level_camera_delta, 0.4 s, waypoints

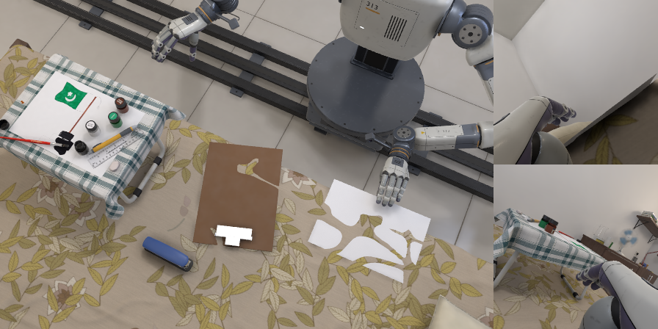R -230 1191 857, -39 81 -43, -74 -56 -37, 96, tips 15 -12 123, 21 106 124, 4 106 125, -13 107 122, -28 104 102. L 371 1369 473, -33 42 -84, 19 91 38, 96, tips 15 12 123, 21 -103 125, 4 -106 125, -13 -107 122, -28 -104 102. Camera 1876, -2 92 39, 100 2 0

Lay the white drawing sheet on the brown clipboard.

R500500500 L500498497497498500500t500494501i500504500m500505500r500506500l500505502
